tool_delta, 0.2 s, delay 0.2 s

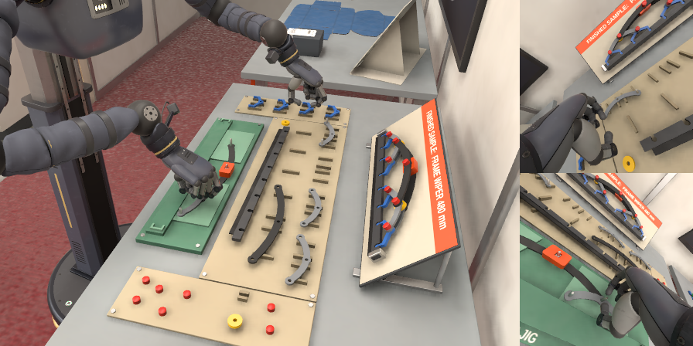R -124 639 797, 1 100 -1, 96 -1 -27, 8, tips 17 30 107, 18 61 108, 6 44 63, -10 42 56, -22 42 51. L 140 588 1153, -1 100 0, -97 0 23, 13, tips 18 -27 106, 17 -67 108, 6 -43 74, -10 -40 66, -22 -39 59. Camera 658, 1 58 81, 100 -2 0

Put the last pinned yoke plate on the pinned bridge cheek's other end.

R434540470500500500511t500493499i499509499m500499509r500499505l500499505 L528421528501500500501t500500501i500500500m500500500r500500499l500500500
